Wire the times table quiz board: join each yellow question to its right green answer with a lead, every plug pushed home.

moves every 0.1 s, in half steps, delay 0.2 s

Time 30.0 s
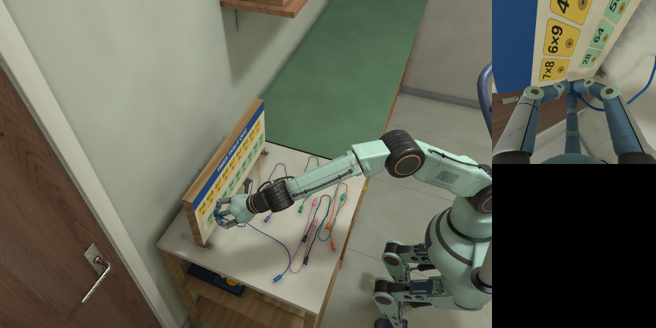C547 R460751423426564521553574458010t500485647i511502644m488502644e589690426

hold
hold
hold
hold
hold
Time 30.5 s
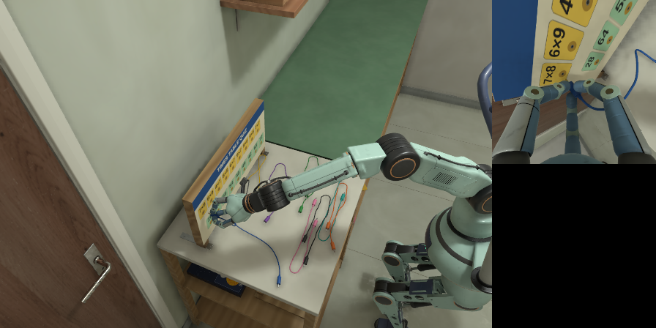C547 R458752424426564521552574458010t500485647i511502644m488502644e587692426

hold
hold
R492504502
R485508505499500498500
R486506507
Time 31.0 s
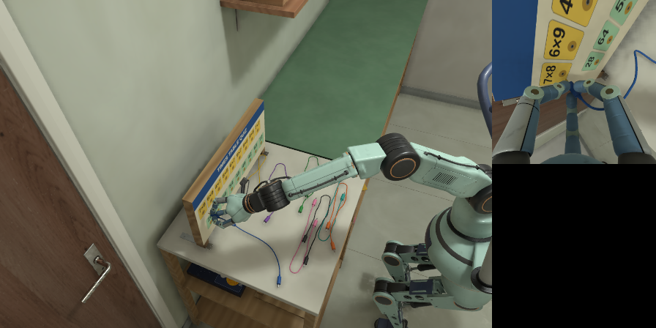C547 R458752424426564521552574458010t500485647i511502644m488502644e588692426

R489502505
hold
R498500501
hold
hold
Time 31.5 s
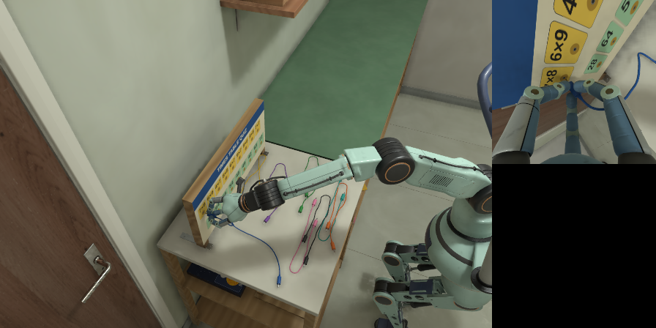C547 R455753426426565520553574458010t500485647i511502644m488502644e585696426

hold
R497500499
R494500501
R495500503
R497500504
R497500504
R496500502
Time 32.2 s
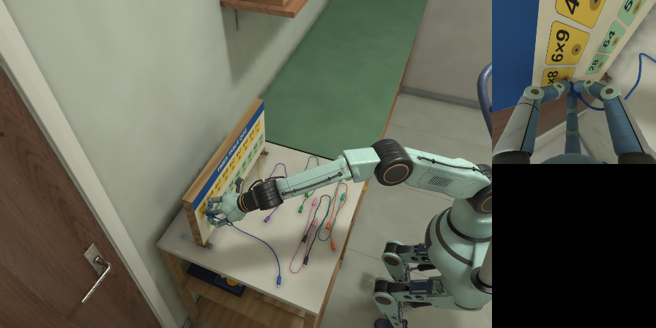C547 R454753426426565520553574458010t500485647i511502644m488502644e584698426

R496500502
R496500502
R496500502
R495500503
hold
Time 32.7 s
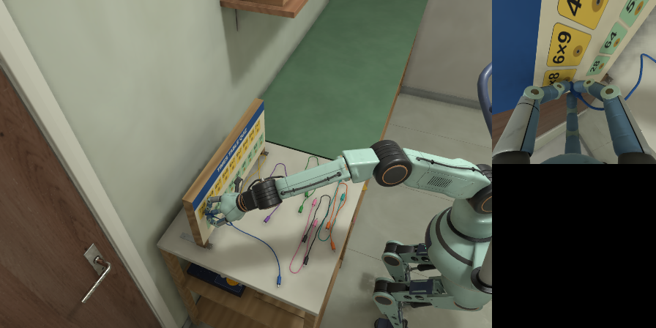C547 R453753426426565520553574458010t500485647i511502644m488502645e584699426

hold
hold
R495500503
R491500504
R491500504
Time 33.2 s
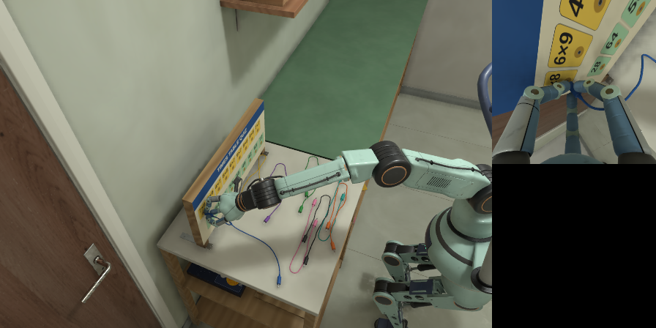C547 R453753426426565520553574458010t500485647i511502644m488502645e584700426

hold
hold
hold
hold
hold
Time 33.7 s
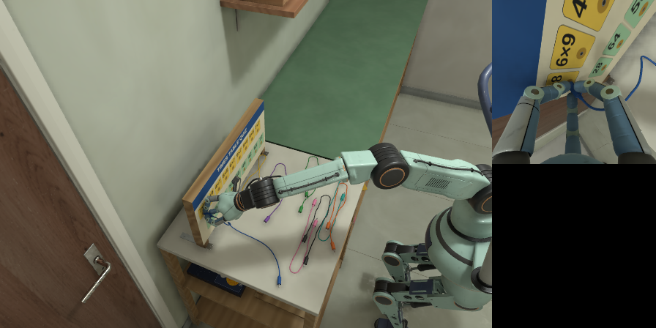C547 R452753427426565520553574458010t500485647i511502644m488503645e583701426

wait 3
Rt500493500i507504499m493504499
Rt500490500
Rt500494500i507504499m493504499
Rt500494502i508505500m492504500
Rt500494503i503502500m497502500
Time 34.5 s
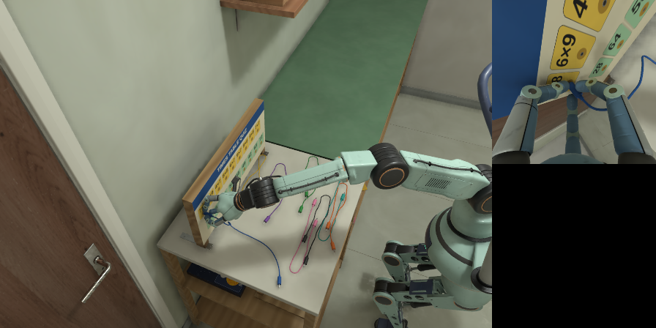C547 R451753427426565520553574458017t500483645i515504643m485505643e583701426

Rt500495504i501500501m499500501
Rt500495505i499499501m501499501
Rt500494505
Ri499499500
Rt500491503m501500500
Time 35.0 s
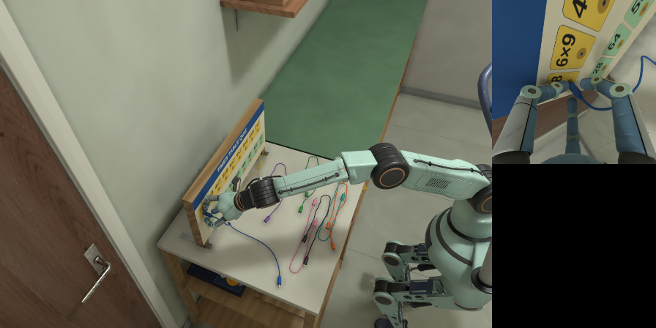C547 R452753427426564520553574458025t500483647i520507644m480508644e583701426

Rt500490501
Rt500489500
R498502501t500489499
R508500494t500489500
R519498489t500491501
